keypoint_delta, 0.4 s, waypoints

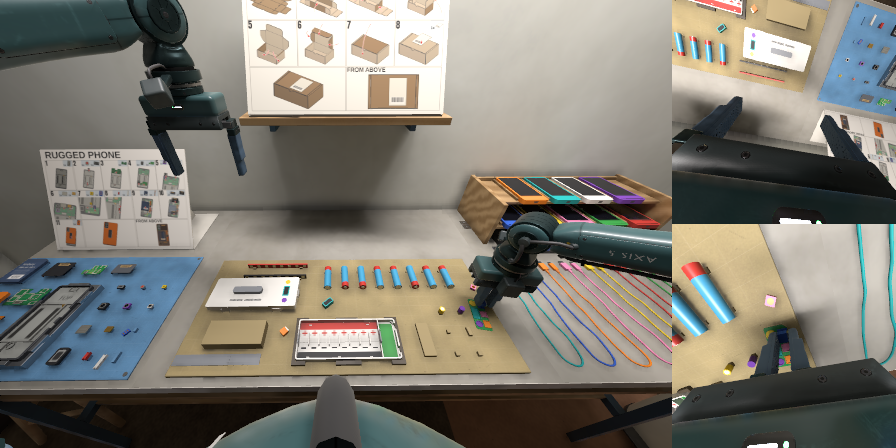R 349 464 305, 0 100 0, 98 0 -18, 15. L -237 174 395, 0 100 0, -100 0 0, 110. Base. Head 0 38. Camera 495, 0 61 79, 100 0 0

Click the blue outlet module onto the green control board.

R500503500514501498485501503 L500500500 E501500
